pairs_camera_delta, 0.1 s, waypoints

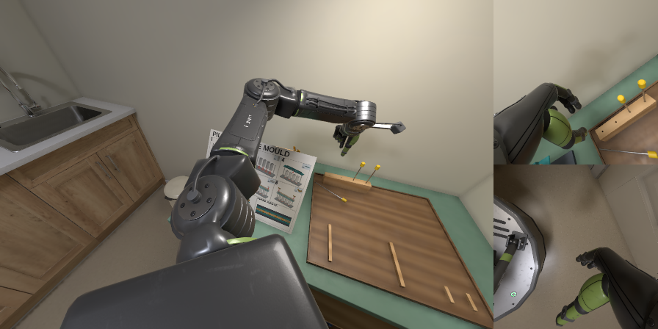R 196 986 384, -74 49 45, 67 61 43, 96, tips 15 -12 123, 21 106 124, 4 106 125, -13 107 122, -28 104 102. L 391 -61 663, 4 71 70, -43 64 -63, 34, tips 15 -22 124, 24 -71 125, 6 -72 125, -10 -40 66, -21 -39 59. Base. Head 73 42. Camera 1428, 0 -74 -67

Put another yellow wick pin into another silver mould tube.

R: position x=-1 y=+0 z=+0 rotation rx=+0.1 ry=+0.1 rz=+0.0 thumb thumb_x=+0 thumb_y=+0 thumb_z=+0 index index_x=+0 index_y=+0 index_z=+0 ring ring_x=+0 ring_y=+0 ring_z=+0 | L: position x=+75 y=+30 z=-9 rotation rx=+0.3 ry=+0.2 rz=-0.5 grip=+1 thumb thumb_x=+0 thumb_y=+0 thumb_z=+0 index index_x=+0 index_y=+0 index_z=+0 middle middle_x=+0 middle_y=+0 middle_z=+0 ring ring_x=+0 ring_y=+0 ring_z=+0 little little_x=-1 little_y=+0 little_z=+0 | base forward=+0 left=+0 turn_left=+0.0 | head pan=-0.4 tilt=-0.1
